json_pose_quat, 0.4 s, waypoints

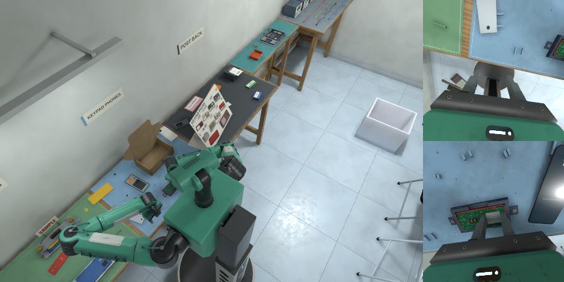R 453 -177 29, 0 0 -100, -1 -100 0, 32. L 352 96 119, 1 0 -100, 6 -100 0, 60. Base. Camera -298 387 1622, 38 -48 -79, -80 -59 -2
{"right": {"position": [0.453, -0.177, 0.029], "rotation": [0.001, -1.000, 0.004, 0.001], "gripper": 0.032}, "left": {"position": [0.352, 0.096, 0.119], "rotation": [0.002, 1.000, 0.030, 0.004], "gripper": 0.060}, "base": [0.000, 0.000, 0.000]}

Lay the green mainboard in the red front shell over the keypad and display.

{"right": {"position": [0.454, -0.177, 0.029], "rotation": [0.001, -1.000, 0.000, -0.028], "gripper": 0.030}}
